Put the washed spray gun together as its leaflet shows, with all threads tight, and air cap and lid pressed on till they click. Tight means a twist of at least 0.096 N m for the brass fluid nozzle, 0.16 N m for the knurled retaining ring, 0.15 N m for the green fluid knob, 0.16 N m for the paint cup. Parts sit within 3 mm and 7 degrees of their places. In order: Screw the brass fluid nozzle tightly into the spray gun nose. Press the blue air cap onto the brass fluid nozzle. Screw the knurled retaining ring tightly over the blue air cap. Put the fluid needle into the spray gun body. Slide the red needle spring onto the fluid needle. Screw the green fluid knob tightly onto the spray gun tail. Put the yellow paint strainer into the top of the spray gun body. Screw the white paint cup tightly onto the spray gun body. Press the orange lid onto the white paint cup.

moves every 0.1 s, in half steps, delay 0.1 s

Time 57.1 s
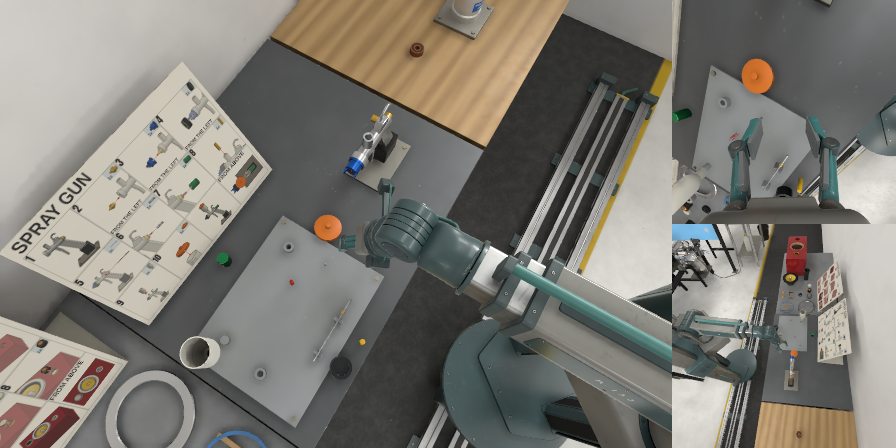C572 R502694292476596515597524500056e536638269

R500500500 B494495570
B494496574
B494497574
B494497571
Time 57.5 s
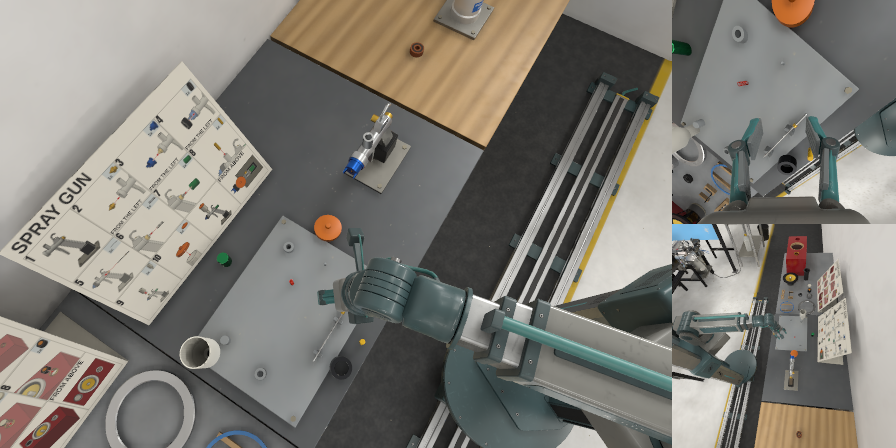C572 R493694266473596510595524520056e531638250

B494497564
B495498555
B496499543
B497499529
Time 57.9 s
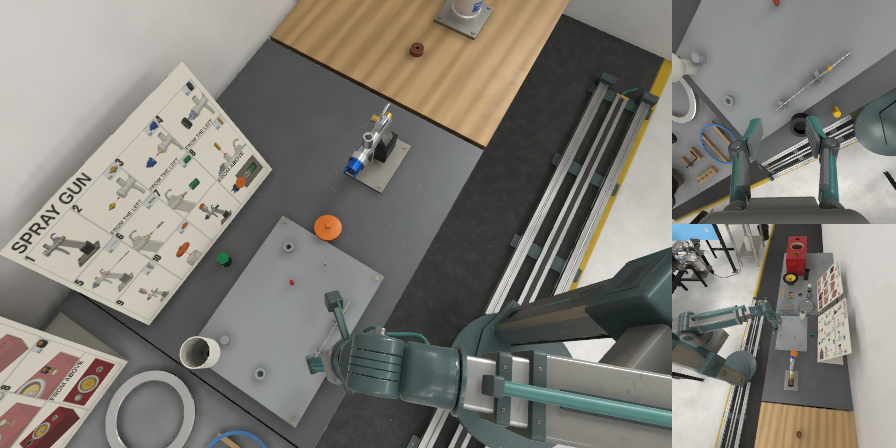C572 R490694242472596505590524537056e530638234

B498499514
hold
hold
hold
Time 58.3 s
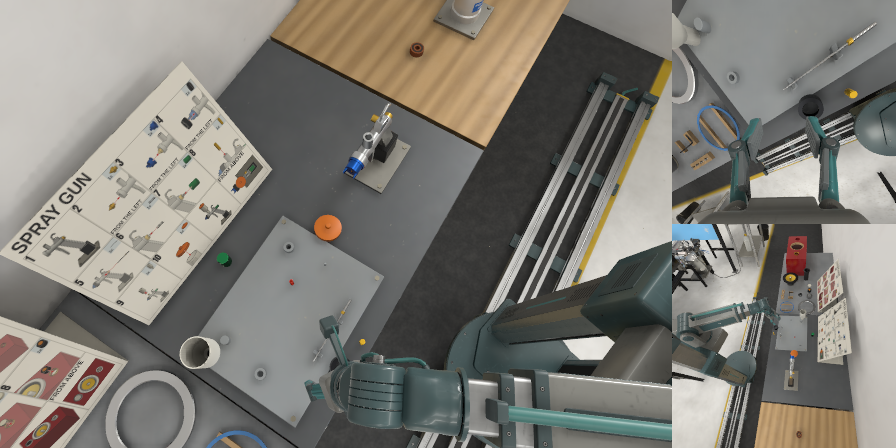C572 R490694237472596504588524541056e531638232

hold
R510504503503496496500
R519510509505492491500
R528522514506486485500
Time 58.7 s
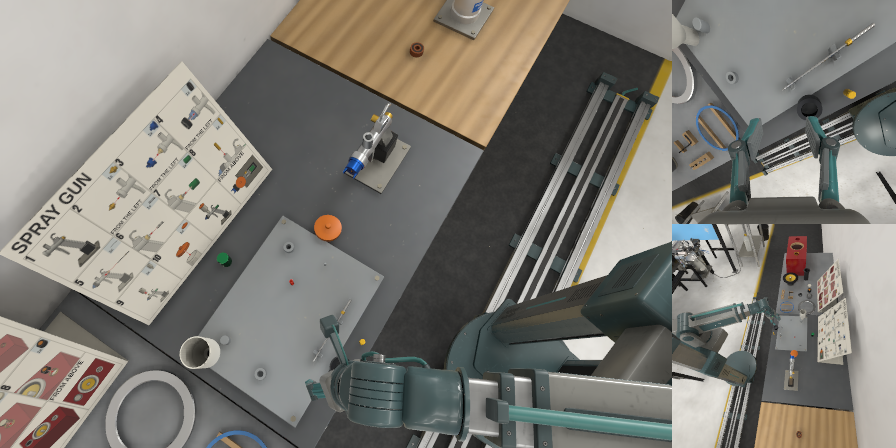C572 R491695237474596504588522543056e531638233

R534532517509482481500
R532536517508484483500
R526536514506486485500
R515526508503492490500
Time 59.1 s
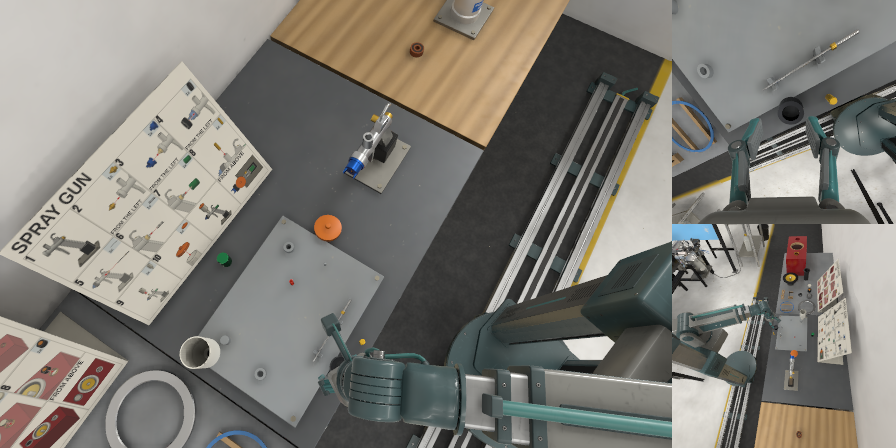C572 R497701241484598507585511552056e531642234

R507516505
R502508500
R500504500
hold
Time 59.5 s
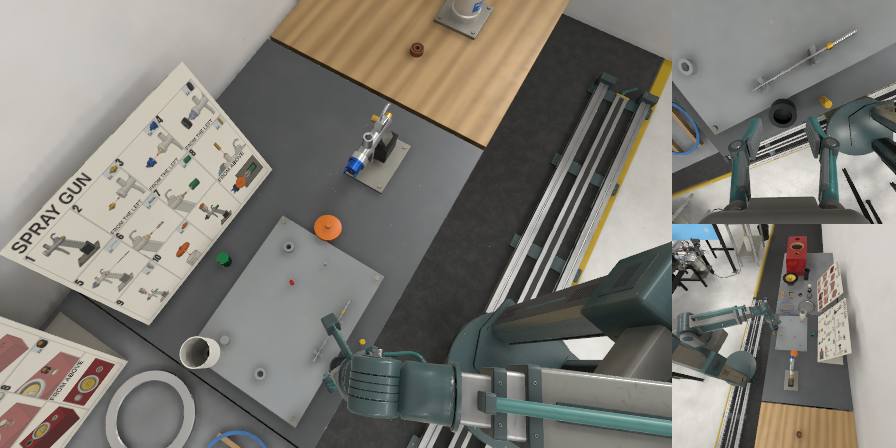C572 R497703241485599507584509553056e530643234

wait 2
R498506500502500498500
R496512499504500499500
R494522501506502499500
R492530501
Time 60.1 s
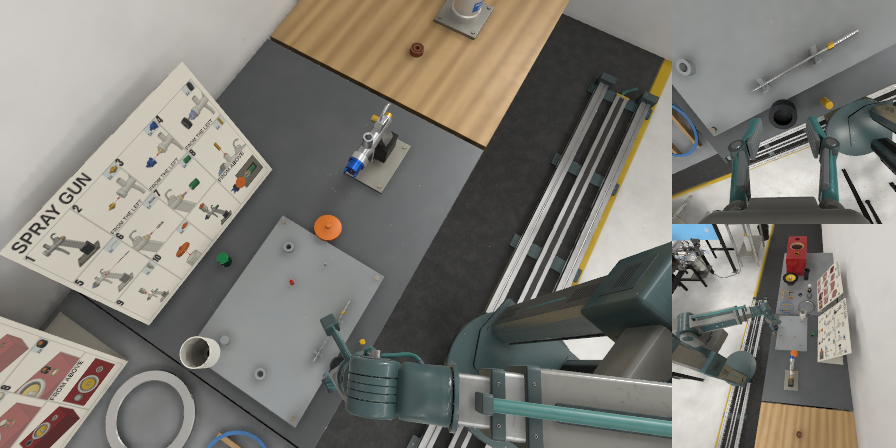C572 R497704241486599508584508553056e529645233

R494532503
R495528503
R497518504
R498510502
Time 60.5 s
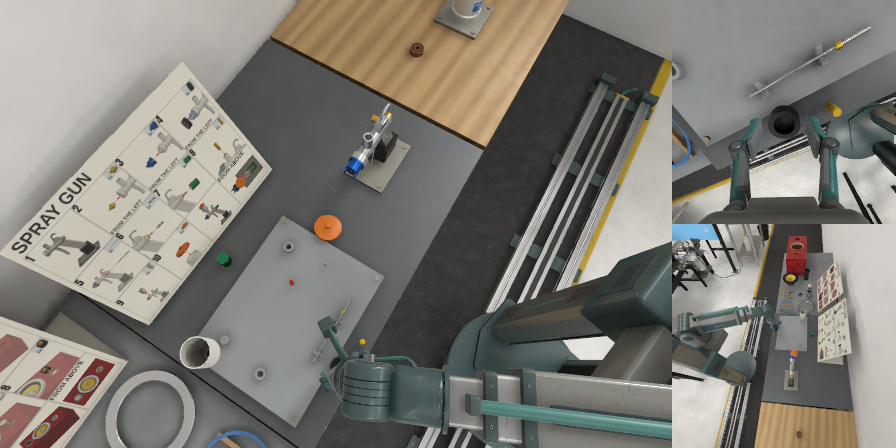C572 R496710241486598510585507552056e528649233

hold
hold
R500500500500500500460
R500500500500500500460
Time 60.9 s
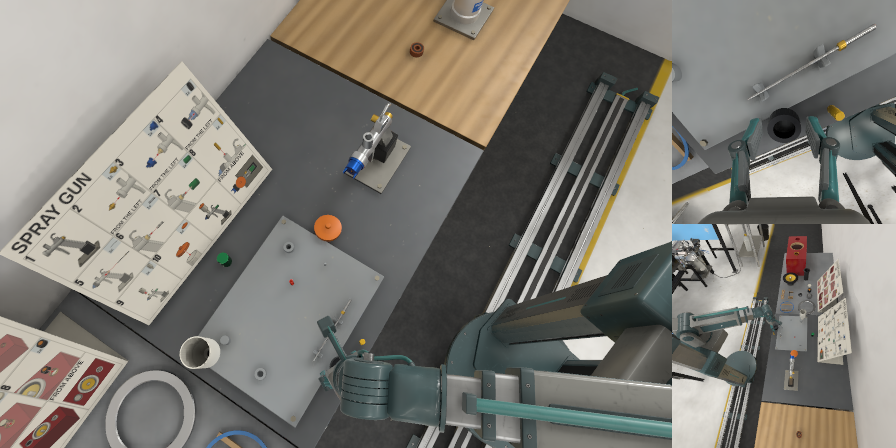C572 R495710241486598510585507552056e528649233

R500500500500500500460
R500500500500500500460
R500500500500500500490
R500500500500500500490
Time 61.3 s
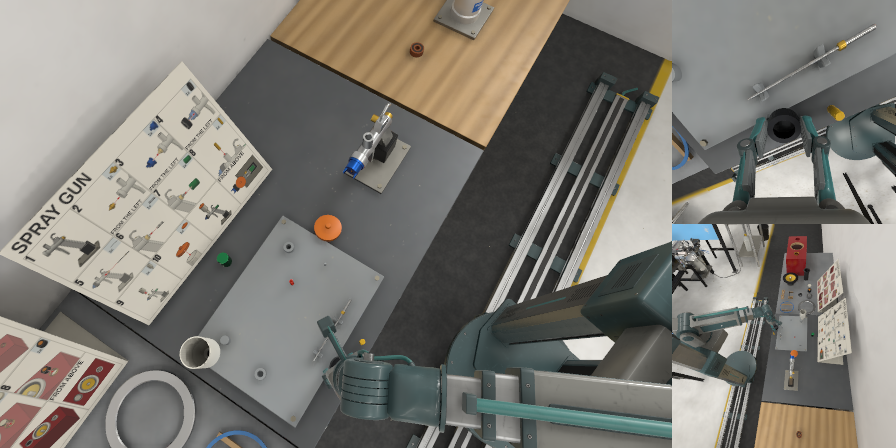C572 R495710241486598510585507552041e528650233

R500500500500500500490
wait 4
R500494500502500500500
R500484502
R499468506506496497500
R498454516513490494500
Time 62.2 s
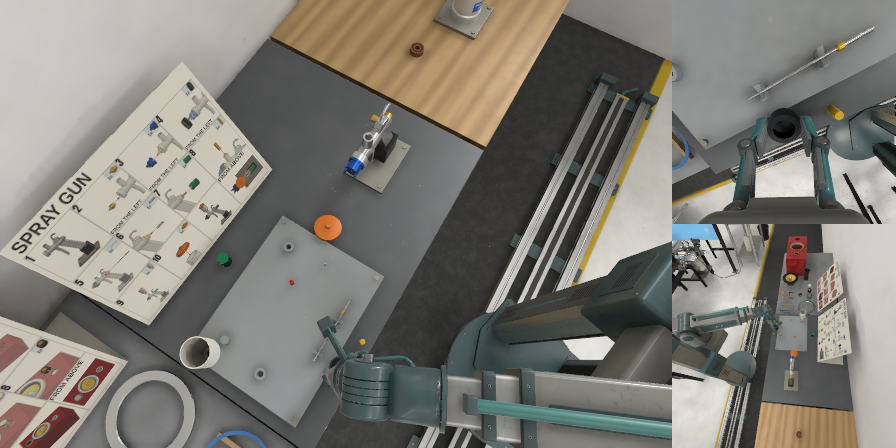C572 R495709242486598511585507553041e528648233

R495438536522480489500
R492428555528474486500
R489426579538472477500
R487430595545474468500
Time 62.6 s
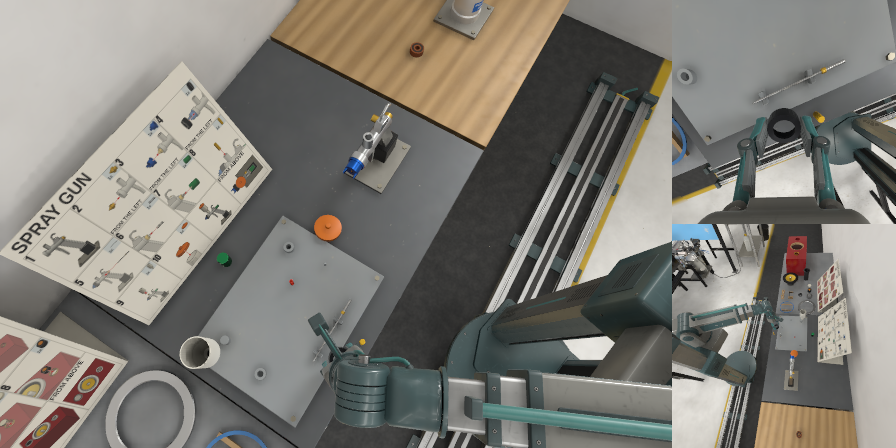C572 R495698248490597522578494562041e524639233

R488440603552482457500
R487450605557490451500
R489456606562496446500
R491460610562500446500
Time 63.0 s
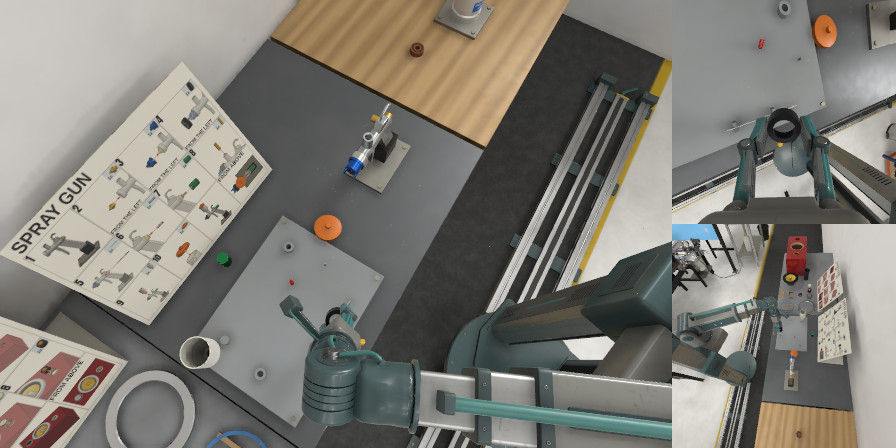C572 R493688266509586550565457563041e510638235

R491462620558500445500
R492462630556500445500
R495462639552500443500
R498464643552502443500
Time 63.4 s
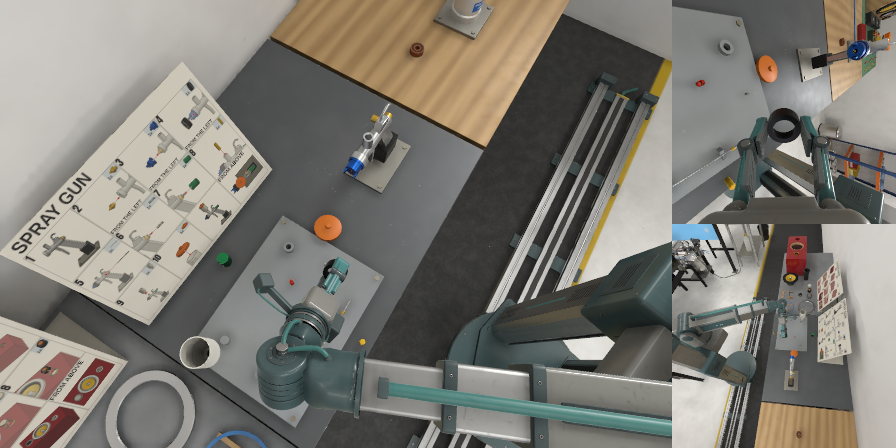C572 R491681287533558575545421542041e496647242

R505468640550504442500
R510474629550506444500
R515482607543508451500
R517488583536508461500
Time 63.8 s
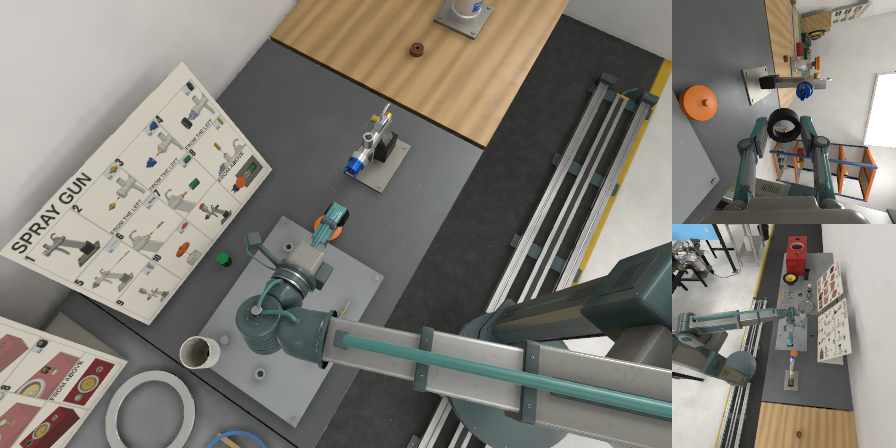C572 R492675312549516585512401511041e488661258

R515492555524506473500
R512496532514502484500
R506498515
hold
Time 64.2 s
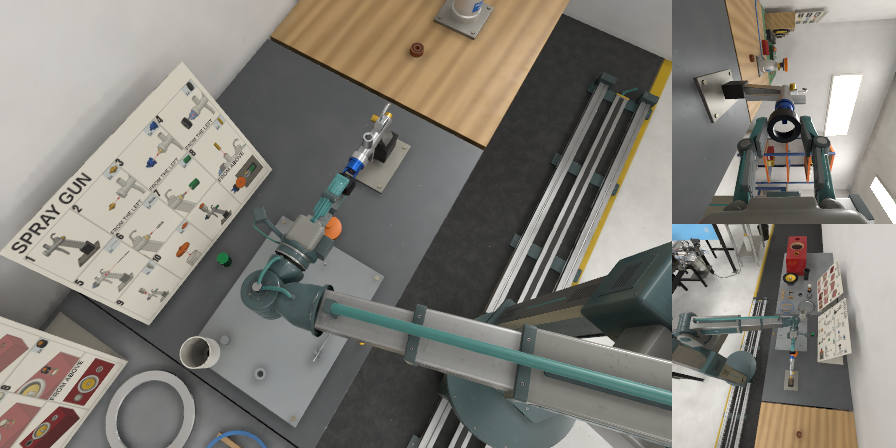C572 R494674320553500585500400500041e488668264

hold
R500500502
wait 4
R502500502
R503500505
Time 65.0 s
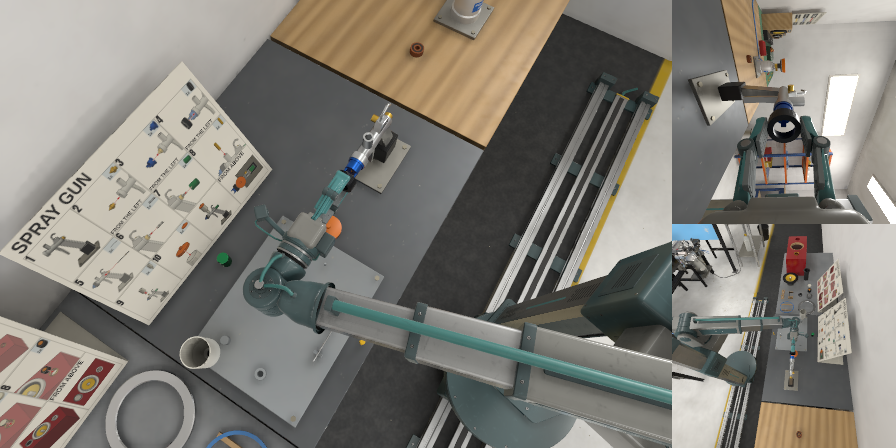C572 R494674320552500585500400500041e488668265

R505502507
R507502509
R507502511
R507500511
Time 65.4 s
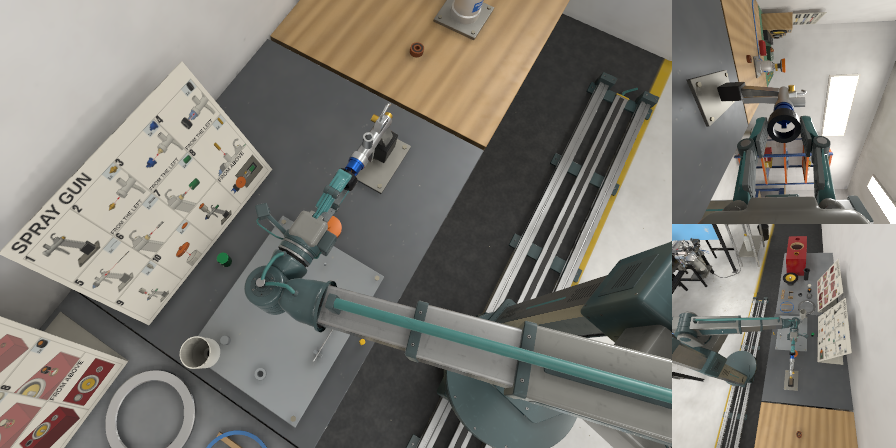C572 R495674322552500585500400500041e489668266

R507500511
R507500511
R507500511
R507500511
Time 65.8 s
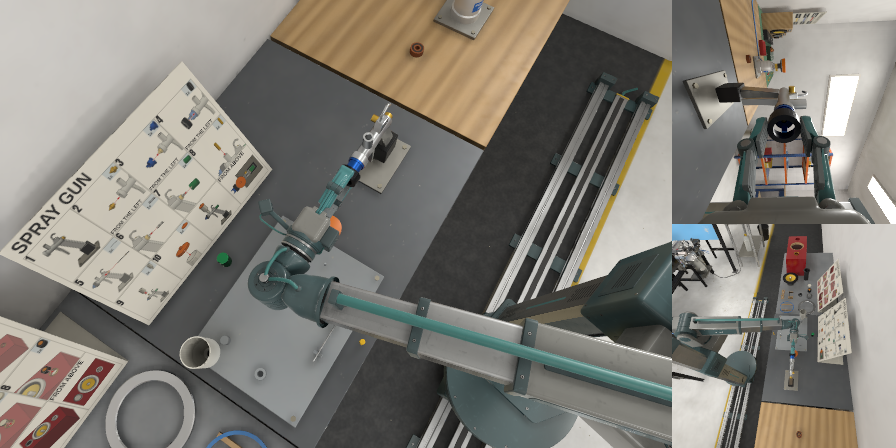C572 R497674324552500585500400500041e490668268

R507500511
R509500511
R507500511
R507500509
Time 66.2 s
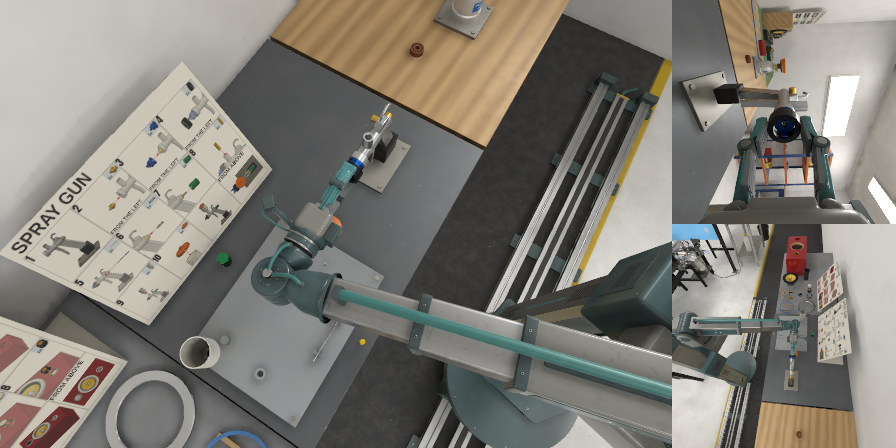C572 R498674325552500585500400500041e491668269

R505500507
R503500506
hold
R501500504
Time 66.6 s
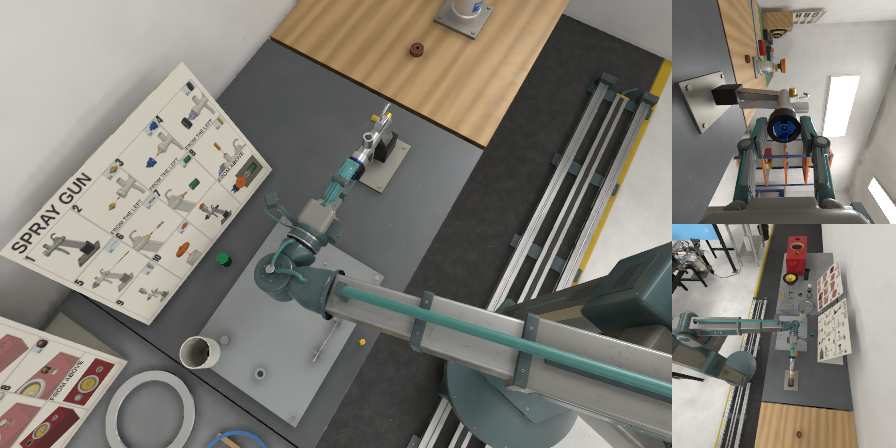C572 R499674327552500585500400500041e492668270

hold
R503500505
hold
R503500505
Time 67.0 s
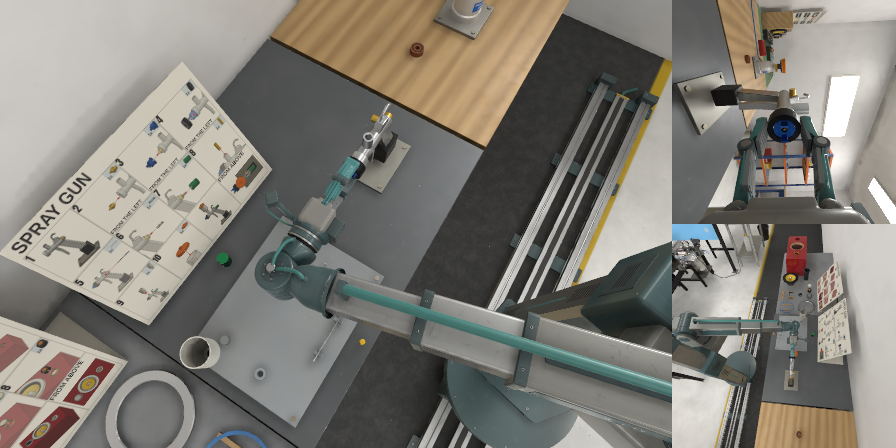C572 R499674327552500585500400500041e492668271

hold
R503498505
hold
R503500505
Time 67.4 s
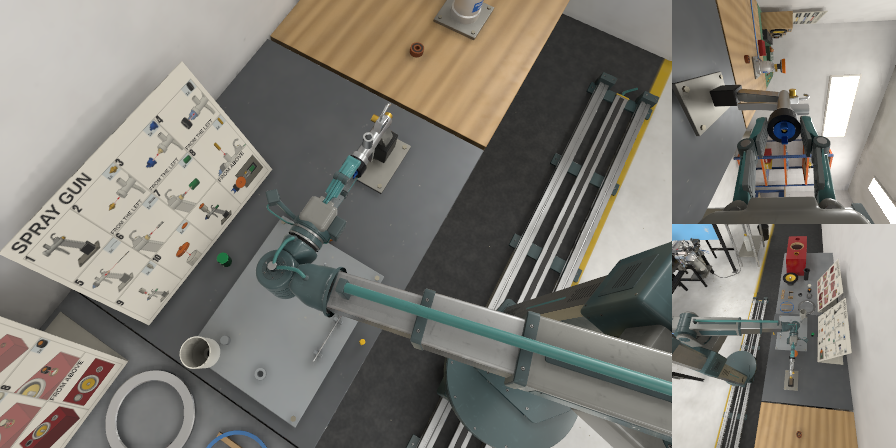C572 R499674328552500585500400500041e492668271

R501500504
R503500505
R503500505
R503500505
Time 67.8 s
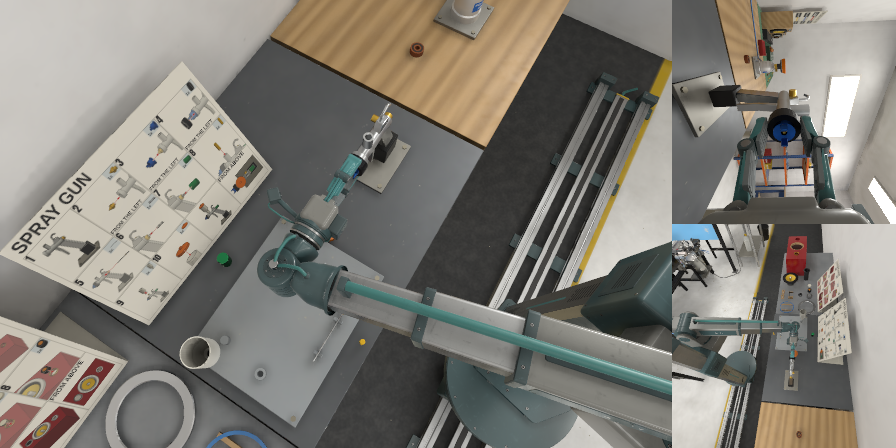C572 R500674329552499585500400499041e493668272

R503500505
hold
R503500505
R500500500
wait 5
R502500502523502540500
R503498505548502579500
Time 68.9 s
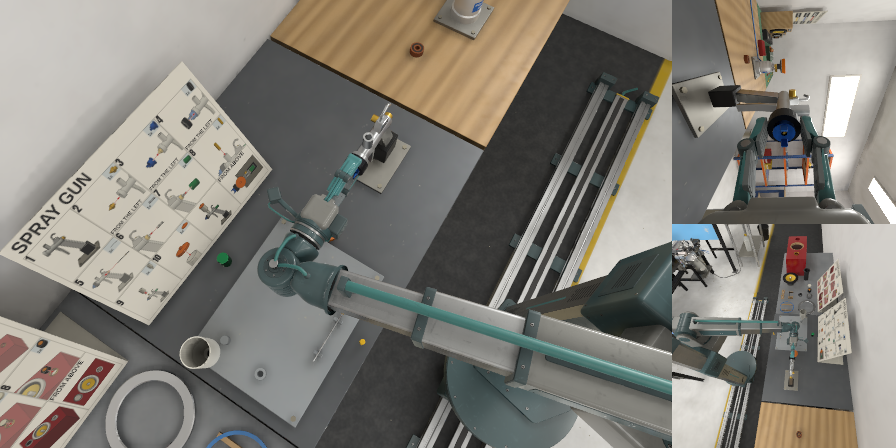C572 R500674329552499585500400499041e493668272

R503498505566500608500
R503498505571500615500
R503500505573500617500
R504500503573500617500
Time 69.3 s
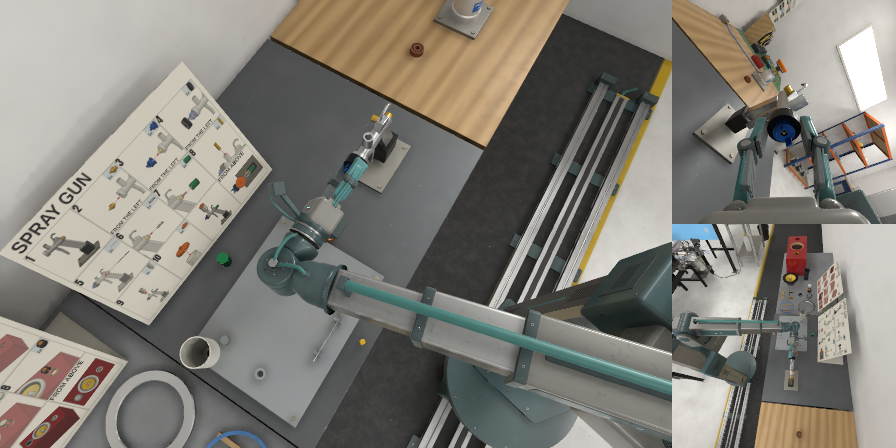C572 R500674329553500585556425465041e493668272

R504500503575500617500
R504500503574500619500
R503500505574500619500
R503500505575500617500
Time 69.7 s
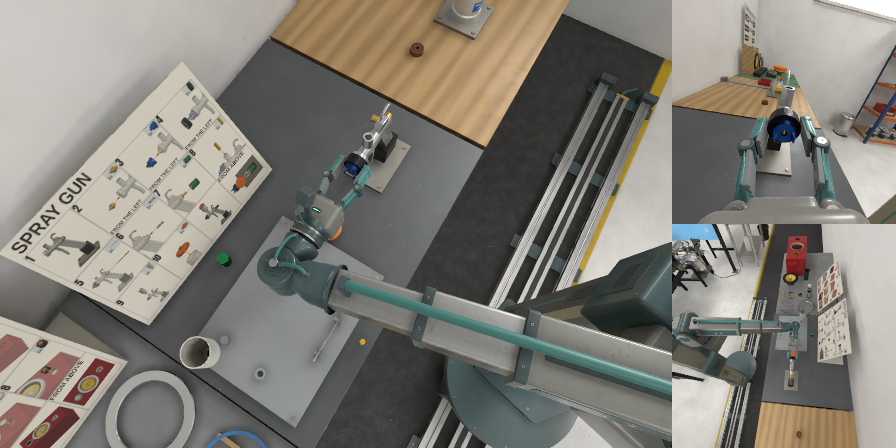C572 R500674329553500585585498447041e493668272

R503502505573500617500
R503502505573500617500
R503502505575500617500
R503502505575500617500
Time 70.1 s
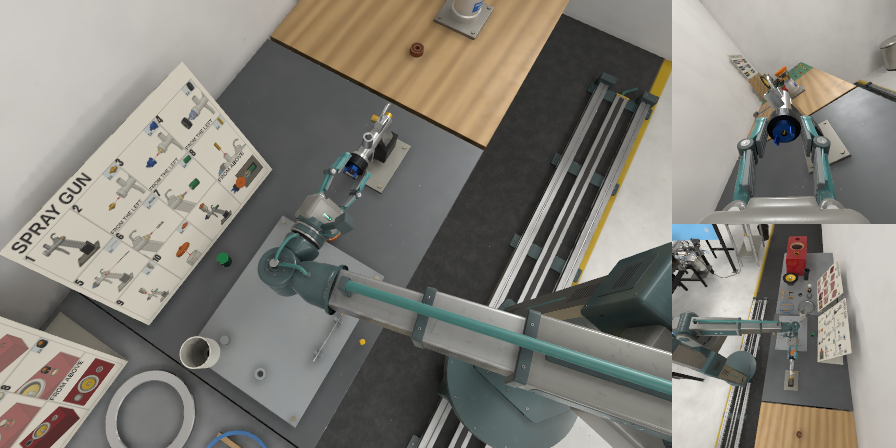C572 R500674329553500585559572463041e493668272

R503502505575500617500
R503502505575500617500
R503502505575500617500
R501502504575500617500
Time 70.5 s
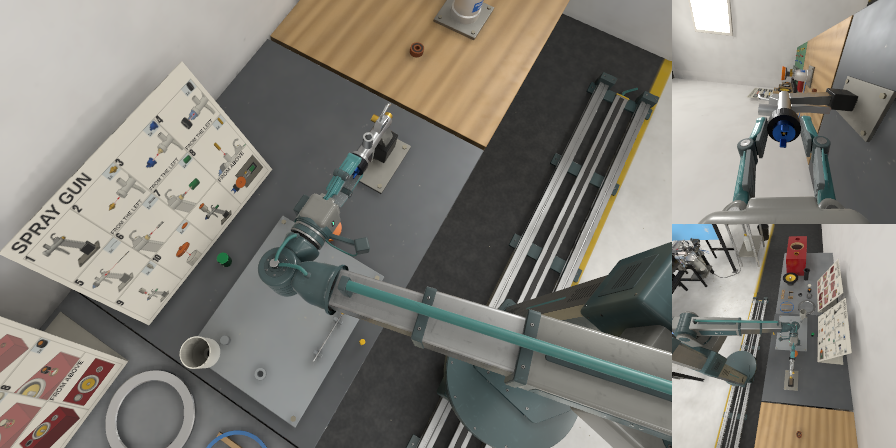C572 R500674329553500585494600504041e493668272

R501502504573500617500
R501500506575500617500
R501500506575500617500
R501500506574500619500
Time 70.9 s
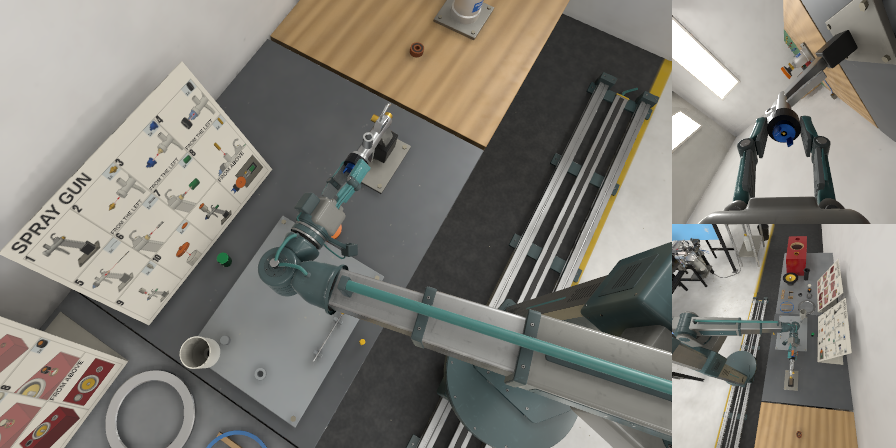C572 R500674329553500585434563541041e493668272

R501500504575500617500
R501500504575500617500
R501500504575500617500
R501500504575500617500
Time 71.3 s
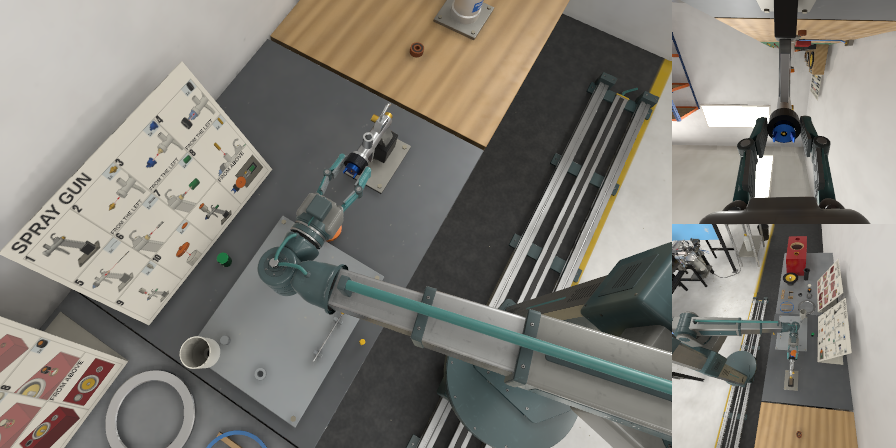C572 R500674329553500585416485552041e493668272

R501498504575500617500
R503498505569500611500
R503498505550500580500
hold
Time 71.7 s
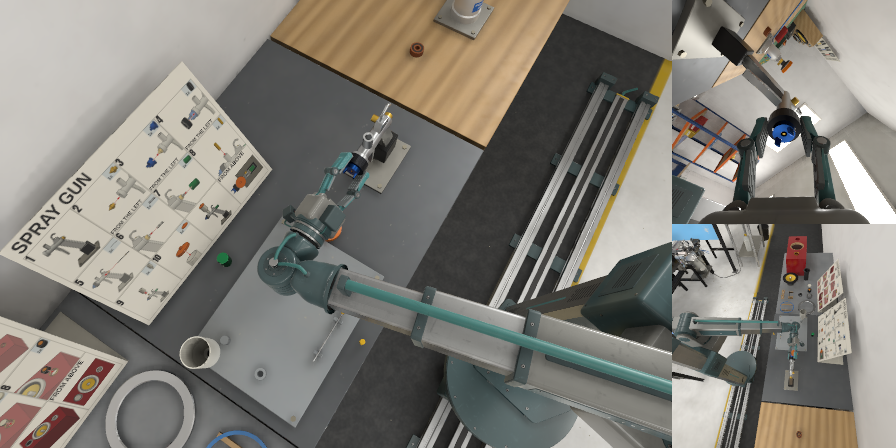C572 R500674329553500585451419531041e493668272

hold
hold
hold
R500500500
hold
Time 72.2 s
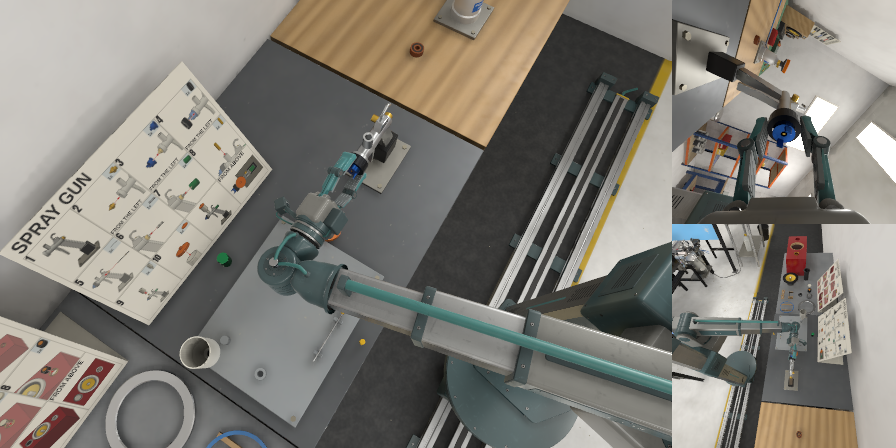C572 R500674329553500585460412525041e493668272

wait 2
R502500502500500500514
R502500500500500500512
hold
R500500500
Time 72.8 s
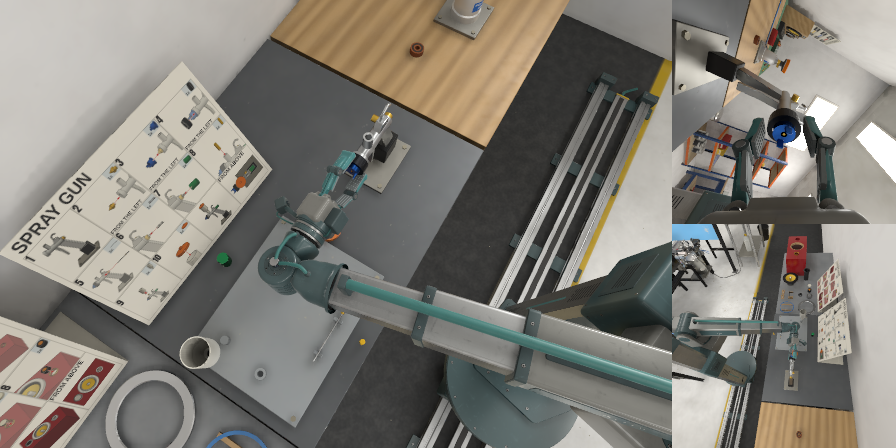C572 R500674329553500585460412525055e493668272

R498500500498500498500
R500500502482500471500
R502500502459500434500
R502500502439500403500
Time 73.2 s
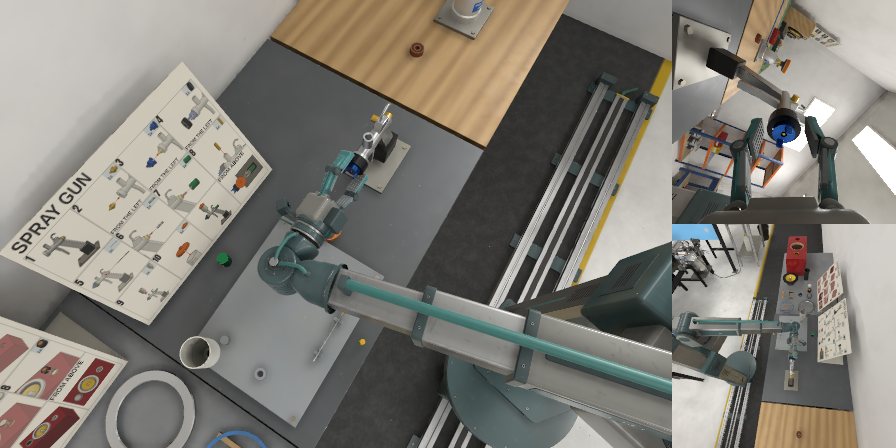C572 R500674329553500585447422533053e493668273

R502500500431500389500
R500500500429500387500
R500500500429500387500
R500500500429500387500
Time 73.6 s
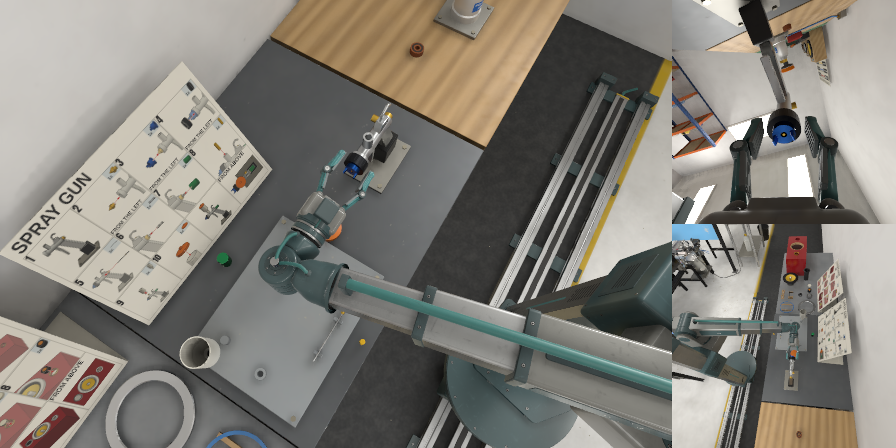C572 R500674329553500585416489552053e493668273

R500500498429500387500
R500500498429500385500
R498500498429500385500
R498500500429500385500
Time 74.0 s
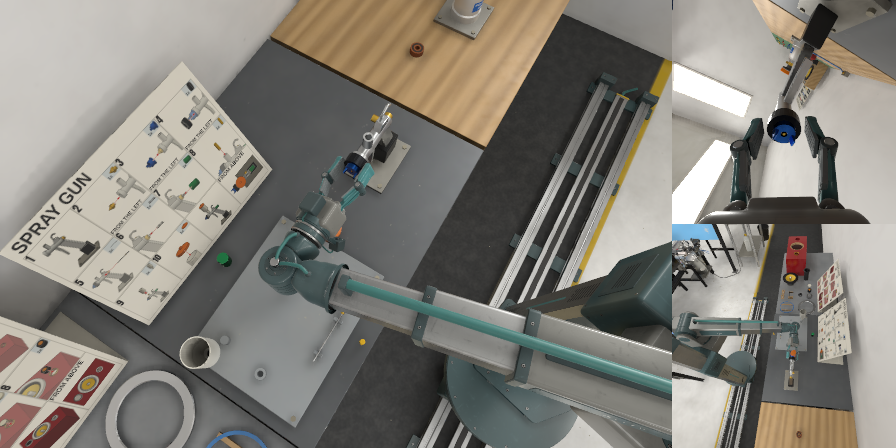C572 R500674329553500585435564541053e493668272

R500500500429500387500
R500500500429500387500
R500500500427500387500
R500500500427500385500
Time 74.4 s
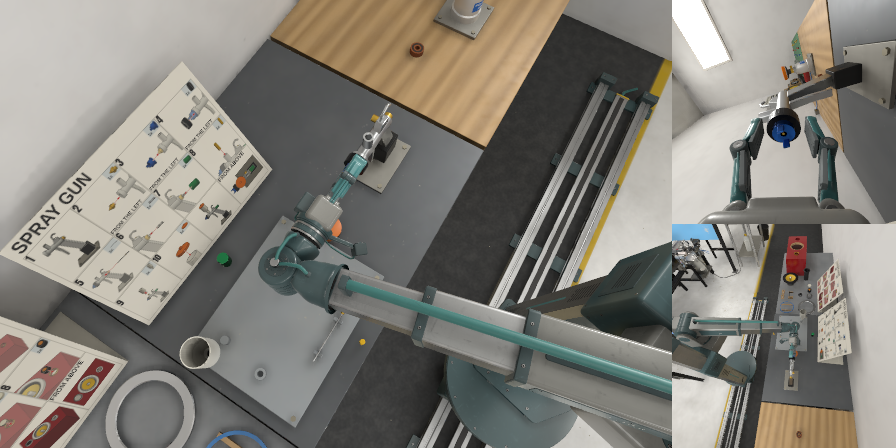C572 R500674329553500585503600498053e493668272

R500500500429500385500
R500500500429500385500
R500500500429500387500
R500500500429500387500
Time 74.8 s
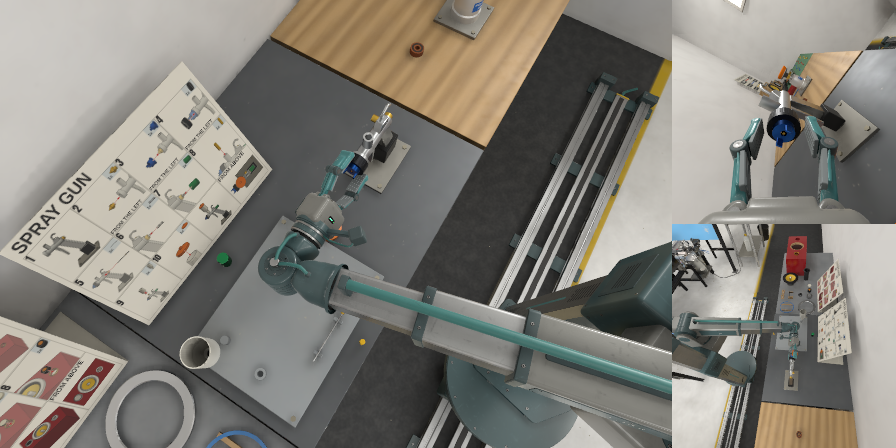C572 R500674329553500585563567461053e493668272

R500500500429500387500
R500500500429500385500
R500500500431500387500
R500500500447500416500
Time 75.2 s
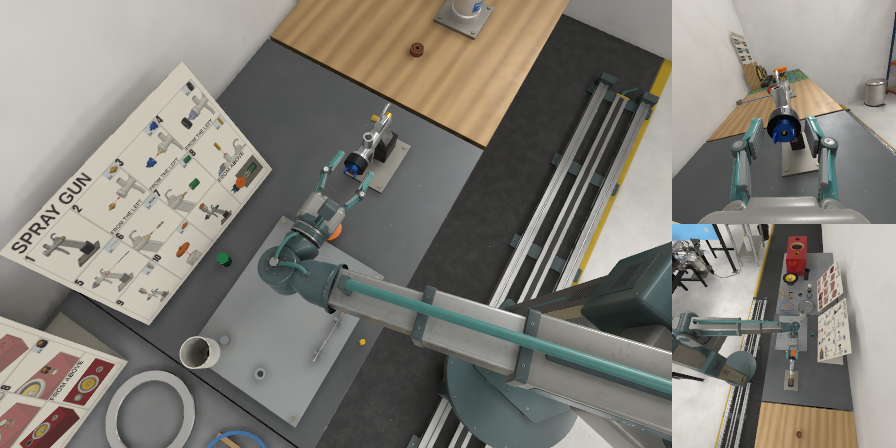C572 R500674329553500585585503447053e493668272

hold
hold
R500500500498500498460
R500500500500500500460
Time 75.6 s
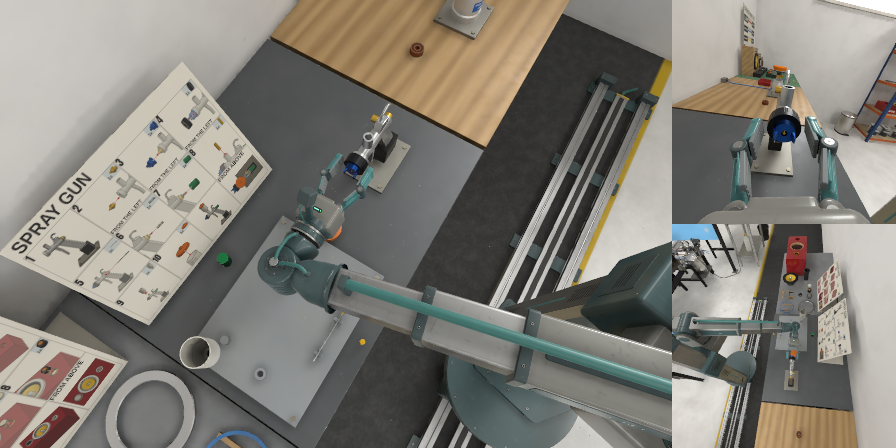C572 R500674329553500585583479448053e493668273

R500500500500500500460
hold
R500500500500500500460
R500500500500500500490
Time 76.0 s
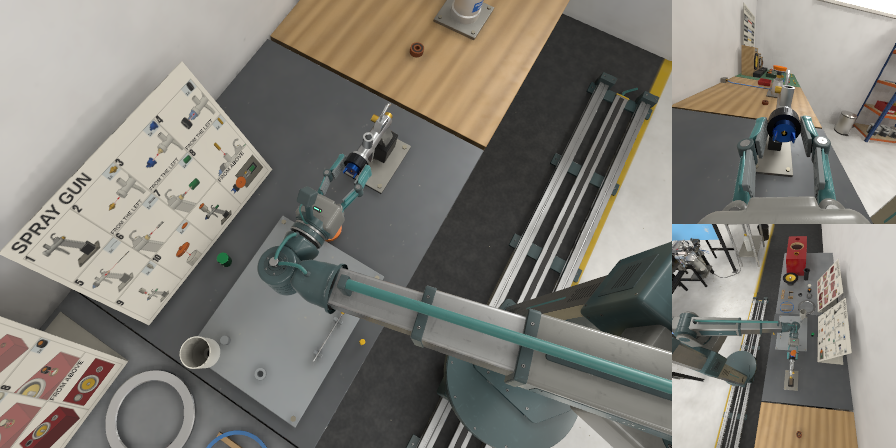C572 R500674329553500585583479448041e493668273

R500500500502500502490
R500500500520500531490
R500500500543500567500
R500500500561500597500
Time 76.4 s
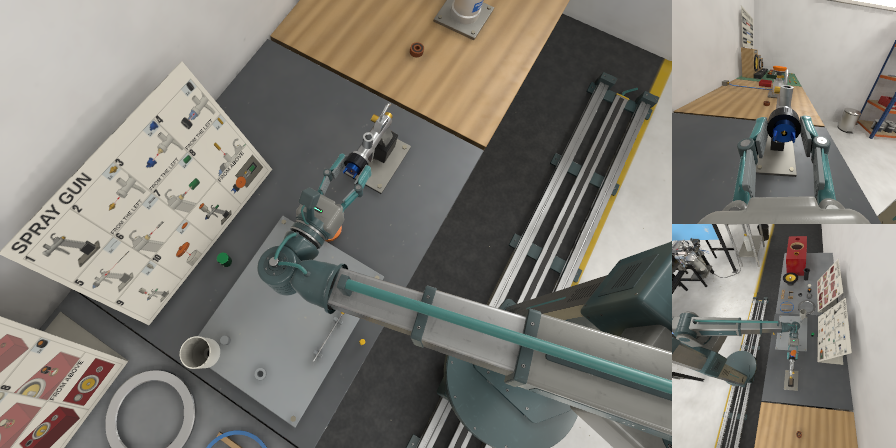C572 R500674329553500585585498447041e493668272

R500500500568500608500
R500500500571500613500
R500500500571500613500
R500500500573500615500
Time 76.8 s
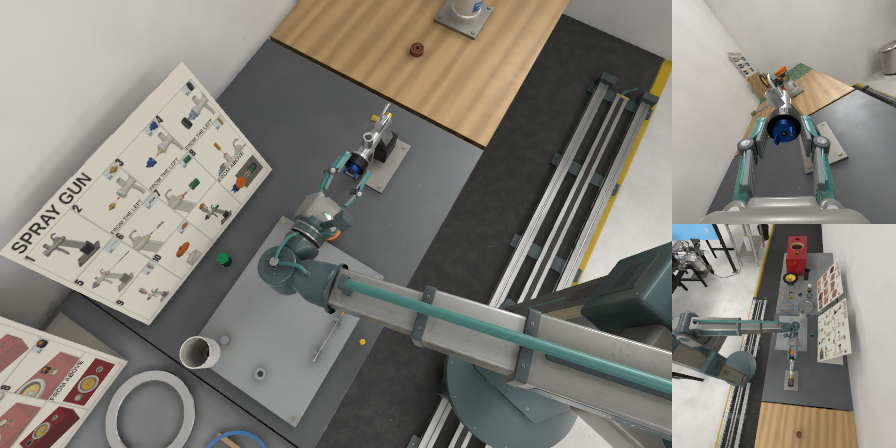C572 R500674329553500585561569461041e493668272

R500500500573500613500
R500500500573500613500
R500500500571500613500
R500500500571500613500
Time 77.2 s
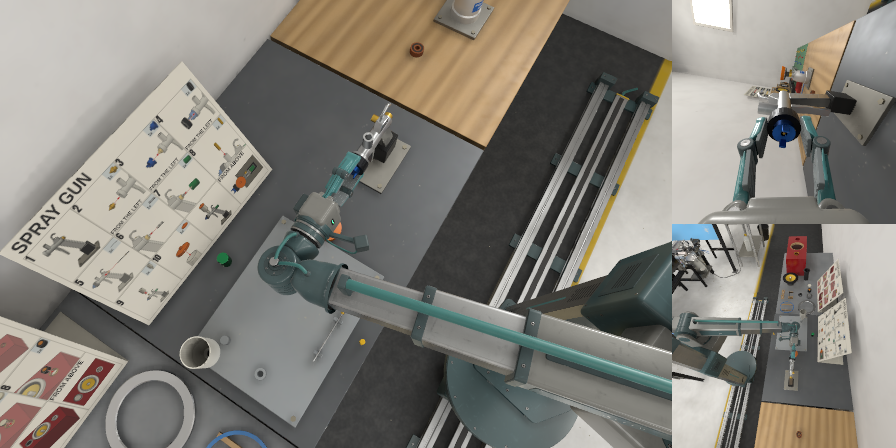C572 R500674329553501585492600505041e493668273

R500500500573500613500
R500500500573500613500
R500500500573500613500
R500500500573502613500
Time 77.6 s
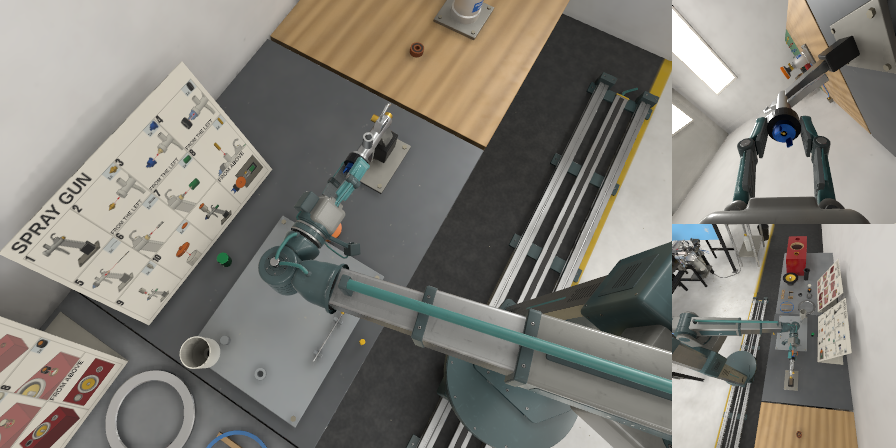C572 R500674329552500585439570537041e493668272

R500500500571502615500
R500500500571502615500
R500500500571502615500
R500500500571502613500
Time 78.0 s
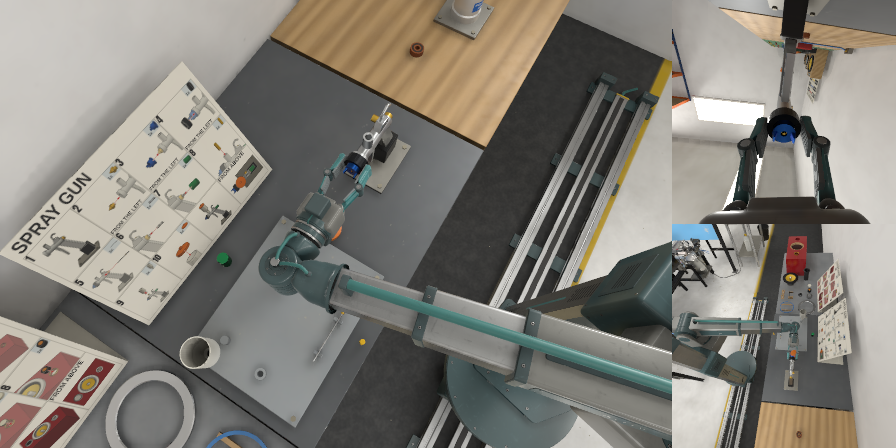C572 R500674329552500585415496552041e493668272

R500500500571502613500
R500500500571502615500
R500500500569502613500
R500500500553502584500
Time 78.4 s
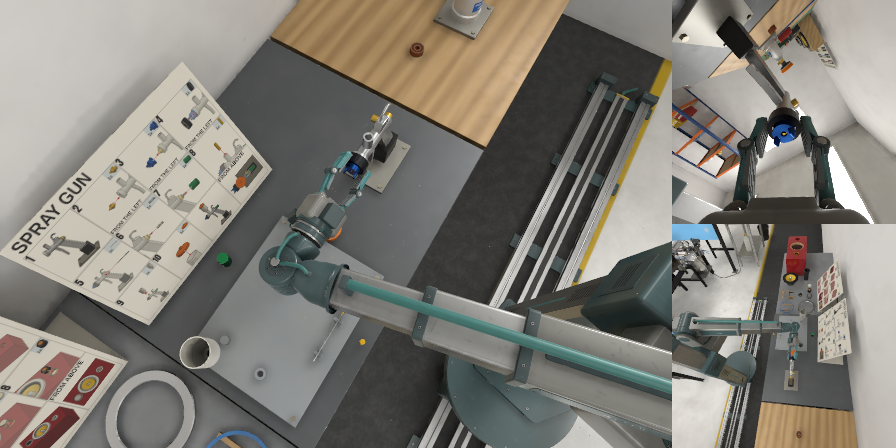C572 R500674329552500585443426535041e493668272

R500500500530502547500
hold
R500500500501500504500
hold
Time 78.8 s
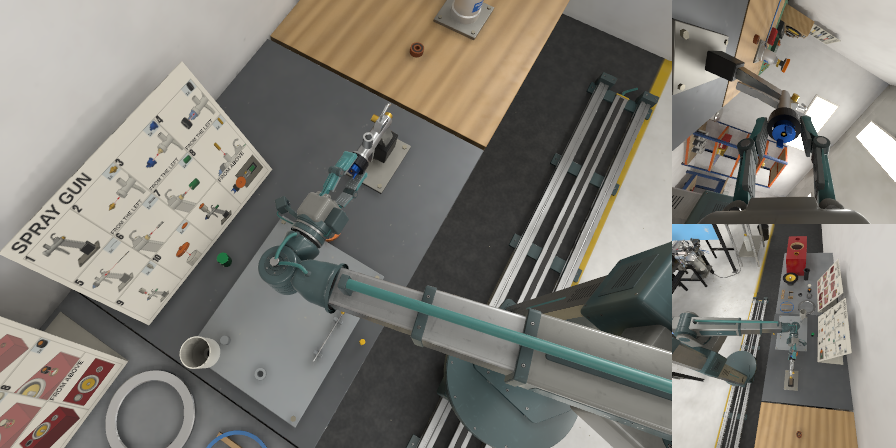C572 R500674329553500585460412525041e493668273

R500500500500500500514
R500500500500500500512
hold
hold
R500500500498500498500
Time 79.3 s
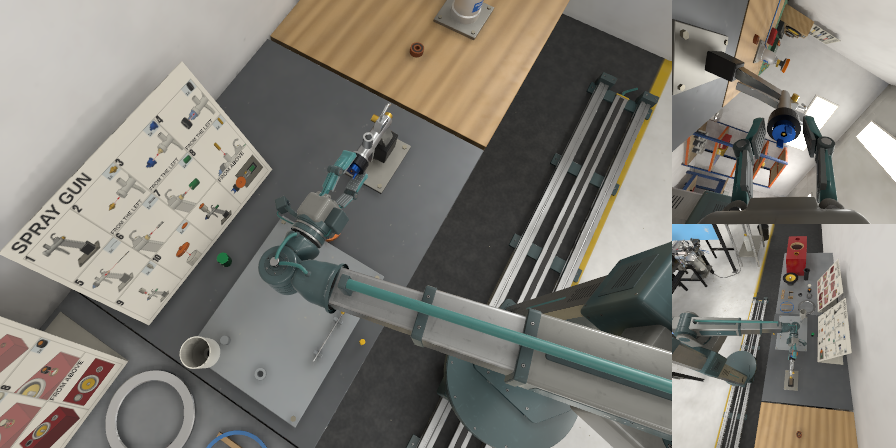C572 R500674329553500585460412525054e493668273

R500500500480500469500
R500500500457500433500
R500500500439500403500
R500500500430500391500
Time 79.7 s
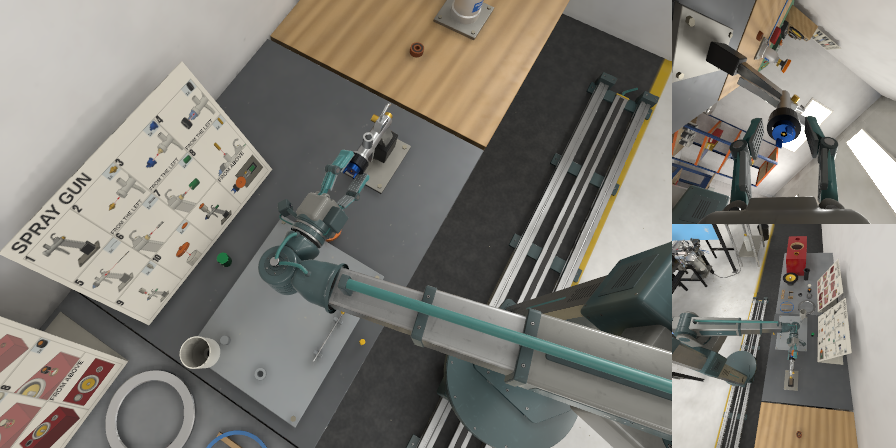C572 R500674329553500585441428537053e493668273

R500500500429500387500
R500500500429500387500
R500500500429500387500
R500500500429500387500
